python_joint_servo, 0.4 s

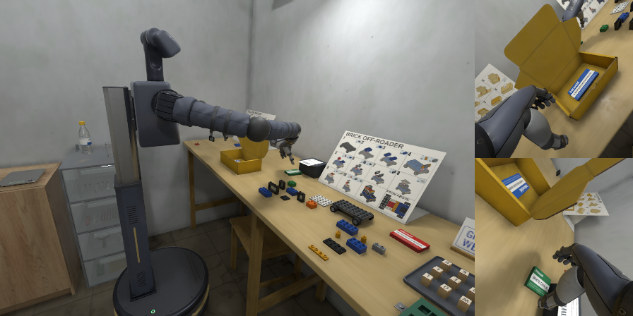R joints 76 38 -85 66 107 -47 -72, 684 -189 95, 35 -4 -94, 16 99 1, 84, tips 15 -3 125, 21 96 126, 3 96 125, -13 97 122, -27 96 107. L joints 52 57 -59 141 45 -83 56, 413 158 151, 0 0 -100, -95 31 0, 71, tips 15 -4 124, 21 -89 125, 4 -89 125, -13 -90 121, -27 -88 110. Torso joints 768. Base. Camera -94 -1082 477, 44 84 -32, 89 -45 3
right.servo_j([1.325, 0.668, -1.478, 1.153, 1.874, -0.815, -1.250])
right.gripper.move(0.084)
right.move_thumb(0.015, -0.003, 0.125)
right.move_index(0.021, 0.096, 0.126)
right.move_middle(0.003, 0.096, 0.125)
right.move_ring(-0.013, 0.097, 0.122)
right.move_little(-0.027, 0.096, 0.107)
left.servo_j([0.908, 0.993, -1.028, 2.452, 0.777, -1.455, 0.984])
left.gripper.move(0.071)
left.move_thumb(0.015, -0.004, 0.124)
left.move_index(0.021, -0.089, 0.125)
left.move_middle(0.004, -0.089, 0.125)
left.move_ring(-0.013, -0.090, 0.121)
left.move_little(-0.027, -0.088, 0.110)
torso.move(0.768)
base.move(0.000, 0.000, 0.000)

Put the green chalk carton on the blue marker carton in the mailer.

right.servo_j([1.315, 0.617, -1.458, 1.071, 1.878, -0.823, -1.316])
right.move_middle(0.004, 0.096, 0.125)
right.move_little(-0.028, 0.097, 0.106)
left.servo_j([0.905, 0.997, -1.027, 2.449, 0.781, -1.448, 0.980])
left.move_thumb(0.015, -0.003, 0.124)
left.move_index(0.021, -0.090, 0.125)
left.move_ring(-0.013, -0.089, 0.121)
left.move_little(-0.027, -0.091, 0.108)
